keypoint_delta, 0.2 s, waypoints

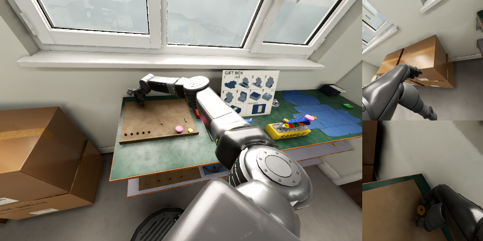R -218 537 632, 0 100 0, -71 0 70, 21, tips 15 22 125, 15 72 125, 6 44 74, -10 40 67, -22 39 60. L -445 311 15, 0 100 0, 71 0 -70, 96, tips 15 12 123, 21 -106 124, 4 -106 125, -13 -107 122, -28 -104 102. Base. Head -46 41. Camera 558, 8 73 68, 99 -10 0

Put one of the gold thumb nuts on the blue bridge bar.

R501500501494501505507501494t500506500i500495500m500500501r500500500l500500500 B500500500
